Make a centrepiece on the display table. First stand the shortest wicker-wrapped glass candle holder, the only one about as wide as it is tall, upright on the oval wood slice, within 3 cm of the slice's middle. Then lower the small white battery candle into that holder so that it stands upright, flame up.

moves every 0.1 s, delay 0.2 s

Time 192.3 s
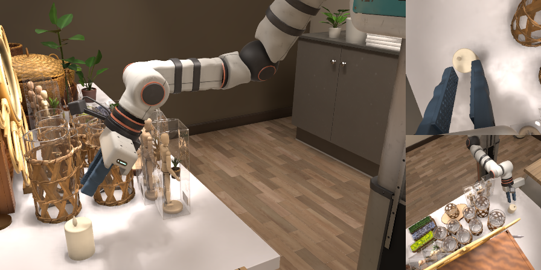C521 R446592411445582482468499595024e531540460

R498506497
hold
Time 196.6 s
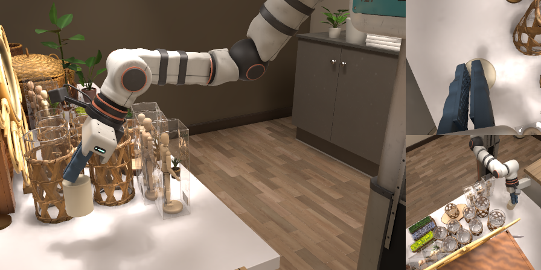C521 R440581411446583485474501597008e525539455

R502458532500513500500
R502460534501514500500
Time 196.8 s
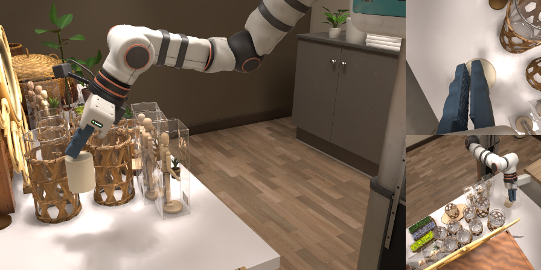C521 R440572417445583490482500598008e524536461

R501463537501515501500
R500467540501516501500
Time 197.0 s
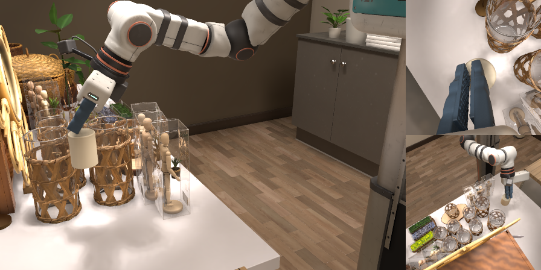C521 R440565423444583493489501599008e522530468

R499473544501517500500
R498480548501518500500
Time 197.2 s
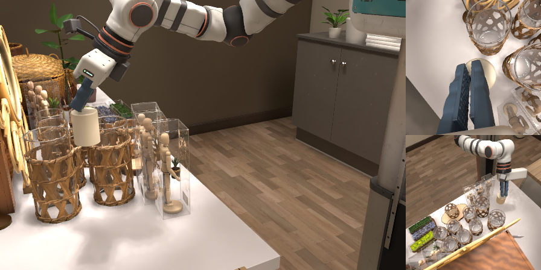C521 R440555433443582502504501600008e520524475

R497488551500518500500
R496495552500517500500
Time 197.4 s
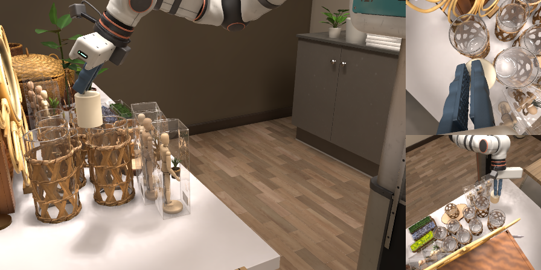C521 R439549443444582510517500599008e519516481

R497500552501517500500
R498504551501517500500
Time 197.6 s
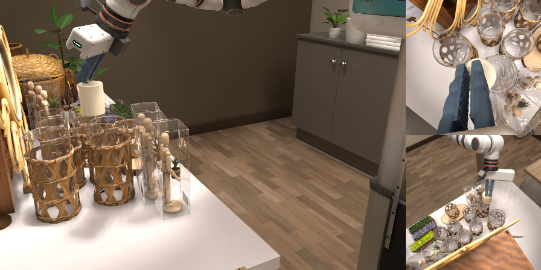C521 R439548452445582515527500596008e520508486

R500508551501516500500
R502512550501516501500
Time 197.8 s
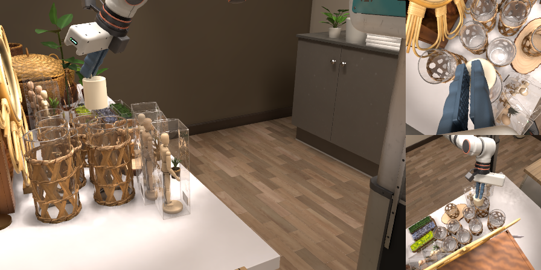C521 R437548464448583522540500592008e520501489

R506516548500515500500
R509519546500514500500
